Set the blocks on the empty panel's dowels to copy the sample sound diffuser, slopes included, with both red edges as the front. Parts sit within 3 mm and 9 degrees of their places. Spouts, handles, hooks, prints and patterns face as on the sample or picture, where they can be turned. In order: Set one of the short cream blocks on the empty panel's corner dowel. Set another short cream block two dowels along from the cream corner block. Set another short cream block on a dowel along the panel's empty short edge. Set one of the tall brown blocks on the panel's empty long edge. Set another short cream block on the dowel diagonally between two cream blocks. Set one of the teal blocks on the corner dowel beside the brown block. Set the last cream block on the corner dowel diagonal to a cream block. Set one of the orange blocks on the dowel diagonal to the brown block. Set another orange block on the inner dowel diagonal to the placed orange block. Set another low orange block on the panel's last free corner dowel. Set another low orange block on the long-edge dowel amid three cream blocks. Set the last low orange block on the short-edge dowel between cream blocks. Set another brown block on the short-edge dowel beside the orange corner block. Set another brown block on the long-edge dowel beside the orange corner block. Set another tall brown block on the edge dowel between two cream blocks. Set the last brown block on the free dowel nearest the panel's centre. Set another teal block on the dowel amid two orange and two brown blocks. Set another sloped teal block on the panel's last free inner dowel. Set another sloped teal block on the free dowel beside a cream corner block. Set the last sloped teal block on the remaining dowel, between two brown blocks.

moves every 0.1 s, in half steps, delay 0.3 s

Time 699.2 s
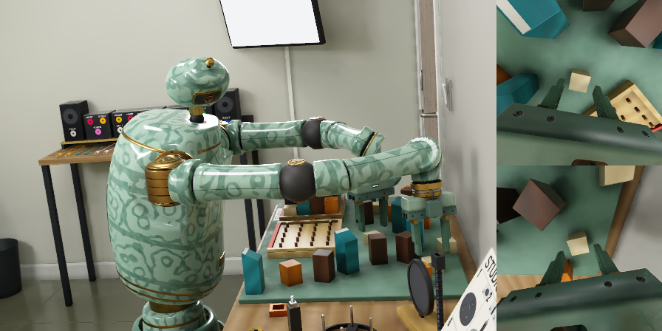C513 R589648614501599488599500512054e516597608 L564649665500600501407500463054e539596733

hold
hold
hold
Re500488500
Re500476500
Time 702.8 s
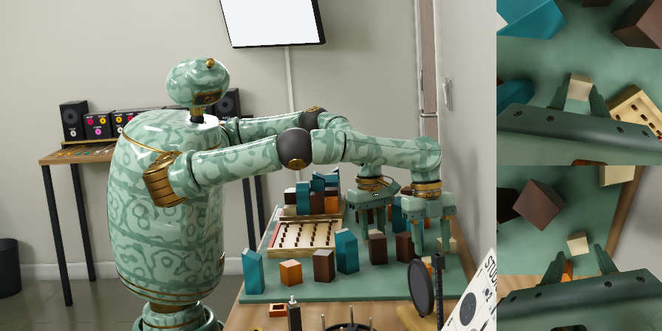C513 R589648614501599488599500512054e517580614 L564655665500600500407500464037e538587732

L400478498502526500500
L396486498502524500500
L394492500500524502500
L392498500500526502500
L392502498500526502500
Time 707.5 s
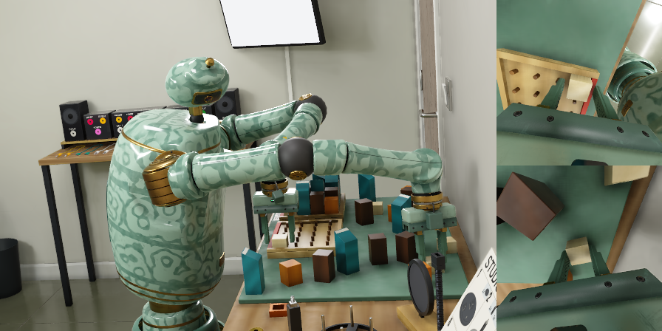C513 R588655614501599489599500512037e517585612 L504651664500600500401500516054e535578726

R498442500e496484490 L534454517498488500500
R498422502e494472496 L561472529496480500500
R492416508 L583486538494474500500
R467432529500504502500 L593494544494472500500
R441452551500508502500 L593498544496472500500
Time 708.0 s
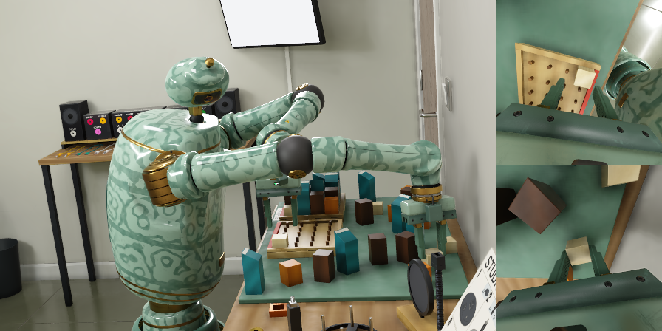C513 R588648614501599489599500512037e516583611 L508640666500600499401500512054e534571732

R427468564500508500500 L593498542496472500500
R419478570500508500500 L593498542494472498500
R418486574502508502500 L593498544494472498500
R418490574502508502500 L593498544494472498500
R416494574502510502500 L595498544496470496500
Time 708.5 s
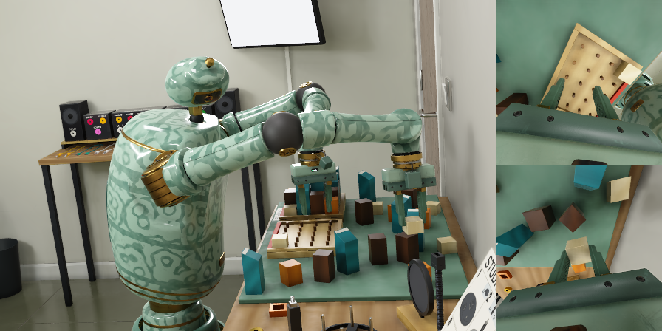C513 R580633621501599488600500509037e510568604 L530638676500600494401499489054e538573752

R416496576502510502500 L595498544496470496500
R416498574502508502500 L593500544496472496500
R416500574502508502500 L593502544494472496500
R418502576500508502500 L593502542494472496500
R418506576500508502500 L593502542496472496500
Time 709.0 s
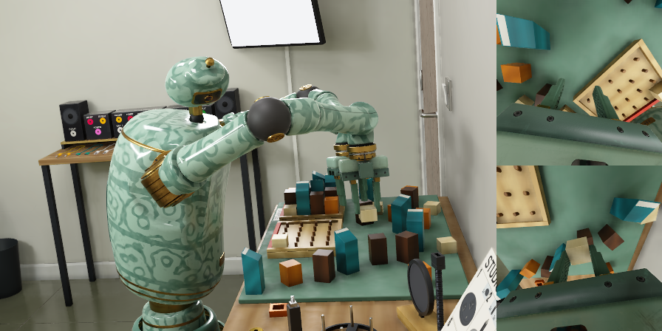C513 R555629643501599488600499500037e503560600 L559638689504599489409499460054e538577765

R416510576502508502500 L595504542496472494500
R416514574502508502500e513496534 L595506542496470494500
R418520574502508502500e517498544 L593508542496470494500
R418526574502510502500 L593512542496472494500
R419534570502510502500 L591516542496472494500
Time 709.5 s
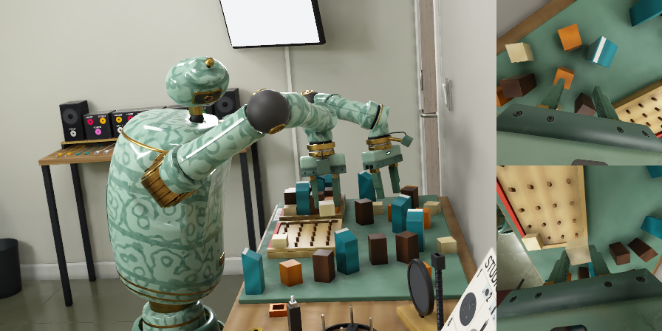C513 R533630662500599488600499493037e504557605 L585639702510598486423499437054e538581769

R427544564502508502500 L587522538496472494500
R447550547502506502500 L567530527498478494500
R469550529502504502500 L540534515500486496500
R484532512 L518520506500492496500
hold
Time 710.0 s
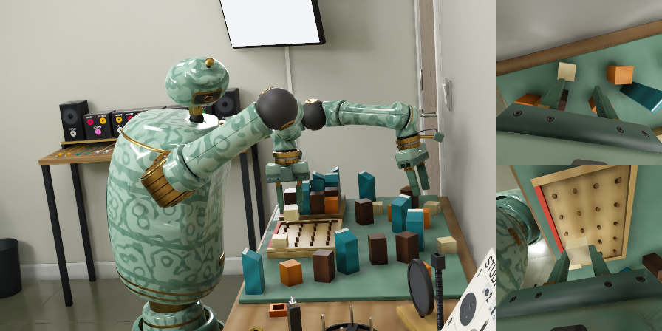C513 R511638680499599488599500485037e509559619 L610643714518597486443499418054e540588763

L498498498
hold
hold
hold
hold
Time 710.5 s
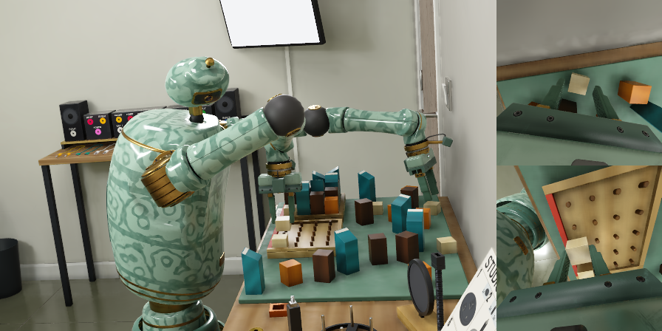C513 R507645684498599489599500484037e512563623 L615648717521597488449500414054e541592759

L500498498
L500500498
hold
hold
R498500500 L498498500
R498500498498502500500 L498500500500502500500
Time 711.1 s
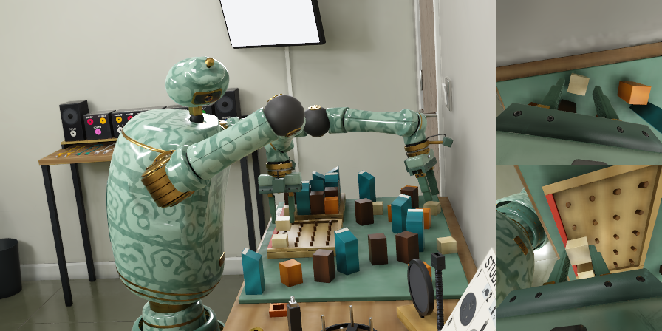C513 R507645684498599489599501484037e512563623 L616648716521597488449500414054e541592759

R498502496496502500500 L500506500500504500500
R498504496496500500500 L500512500
L498514500
R498506498 L498512500
R498510498 L500512500
R500514500 L500512500
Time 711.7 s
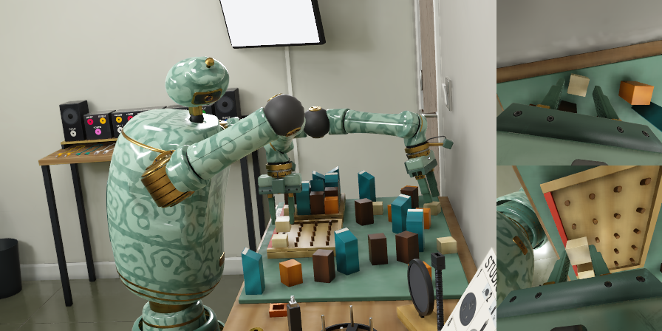C513 R507645683497599487599500483037e512563624 L616649716521597487447500415054e541593759

R500518500 L498512500
R498520500 L498510500
R498524500 L500508500
R498522500 L500504500
hold
